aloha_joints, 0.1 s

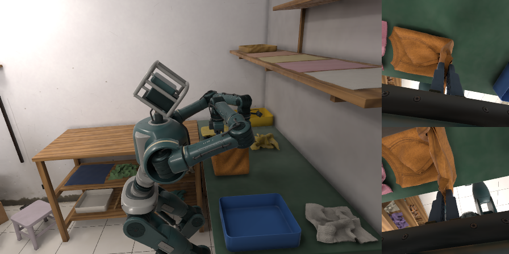R joints 108 7 -79 103 -69 97 -76, 312 50 196, -1 0 -100, -8 -100 0, 5. L joints 108 20 -88 91 108 -98 -112, 441 38 194, 0 0 -100, -8 -100 0, 7. Torso joints 265. Base. Camera 98 -1056 723, 7 93 -36, 99 -10 -7
[1.893, 0.347, -1.536, 1.583, 1.880, -1.707, -1.954, 0.06, 1.877, 0.118, -1.387, 1.805, -1.211, 1.701, -1.320, 0.04, 0.265, 0.000, 0.000, 0.000]

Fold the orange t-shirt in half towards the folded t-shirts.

[1.890, 0.315, -1.532, 1.562, 1.877, -1.705, -1.943, 0.05, 1.874, 0.152, -1.383, 1.837, -1.207, 1.706, -1.321, 0.00, 0.265, 0.000, 0.009, 0.000]
